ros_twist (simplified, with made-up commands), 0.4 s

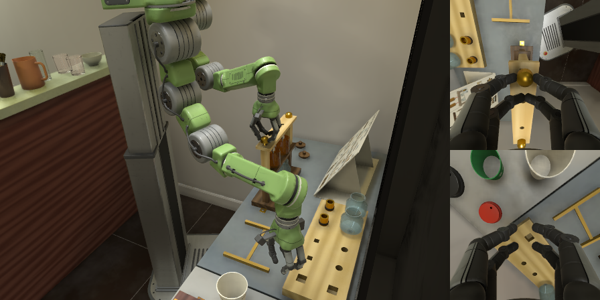R 369 -502 131, 0 0 -100, -48 88 0, 24, tips 19 -20 146, 18 20 147, -18 20 146, -18 -20 147. L 344 -49 286, 1 9 -100, -90 43 3, 23, tips 19 19 147, 18 -20 146, -18 -6 142, -18 6 142. Base. Camera 277 -1140 878, -7 86 -51, 100 4 -6

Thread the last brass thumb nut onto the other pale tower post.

right_twist: {linear: {x: 0.000, y: 0.000, z: 0.000}, angular: {x: 0.00, y: 0.00, z: 0.00}}
right_gripper: {position: 0.023}
right_thumb: {thumb_x: 0.000, thumb_y: 0.000, thumb_z: 0.000}
right_index: {index_x: 0.000, index_y: 0.000, index_z: 0.000}
right_middle: {middle_x: 0.000, middle_y: 0.000, middle_z: 0.000}
right_ring: {ring_x: 0.000, ring_y: 0.000, ring_z: 0.000}
left_twist: {linear: {x: -0.001, y: 0.002, z: 0.007}, angular: {x: 0.06, y: 0.04, z: 0.00}}
left_gripper: {position: 0.008}
left_thumb: {thumb_x: 0.000, thumb_y: 0.000, thumb_z: 0.000}
left_index: {index_x: 0.000, index_y: 0.000, index_z: 0.000}
left_middle: {middle_x: 0.000, middle_y: 0.000, middle_z: 0.000}
left_ring: {ring_x: 0.000, ring_y: 0.000, ring_z: 0.000}
cmd_vel: {linear: {x: 0.000, y: 0.000}, angular: {z: 0.000}}
